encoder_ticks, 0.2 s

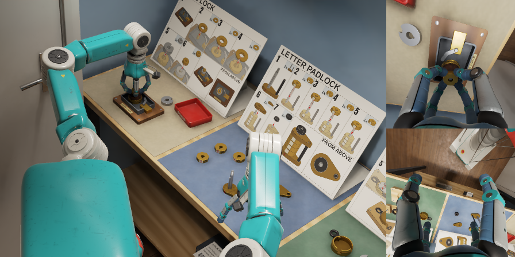R joints 125 35 -78 80 123 -98 -16, 419 -21 1090, 0 0 -100, 0 100 0, 126, tips 0 -73 123, 72 0 123, 0 72 123, -72 0 123. L joints 117 125 -119 81 -80 89 -120, 254 726 912, -1 1 -100, -9 -100 -1, 20, tips 0 17 122, 17 0 121, 0 -17 122, -17 0 121. Torso joints 331. Base. Camera -7 -976 2215, 20 74 -65, 98 -21 7
3469,2449,1161,2958,3443,933,1866,126,0,-73,123,72,0,123,0,72,123,-72,0,123,3378,3466,697,2966,1136,3062,687,20,0,17,122,17,0,121,0,-17,122,-17,0,121,331,0,0,2048

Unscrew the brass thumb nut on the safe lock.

3469,2450,1161,2961,3443,934,1866,126,0,-73,123,72,0,123,0,72,123,-72,0,123,3374,3465,701,2967,1135,3061,1023,6,0,-13,99,-21,0,87,0,23,85,21,0,87,331,0,0,2048
